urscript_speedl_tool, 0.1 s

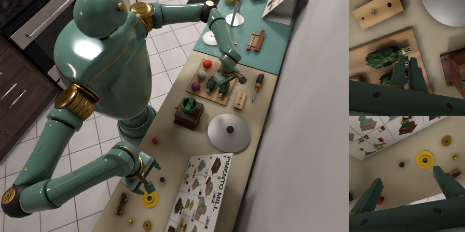R -126 702 91, 20 97 -13, -54 0 -84, 90. L 209 825 550, 5 100 -4, -85 2 -53, 8. Base. Camera 940, -5 90 43, 100 5 0

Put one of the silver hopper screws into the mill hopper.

speedl(in_tool([0.000, 0.000, 0.000, 0.00, 0.00, 0.00]), a=5) # right
rq_move(47) # right
speedl(in_tool([-0.057, 0.093, -0.043, -0.13, -0.01, -1.60]), a=5) # left
rq_move(242) # left
set_base([0.000, 0.000, 0.00])
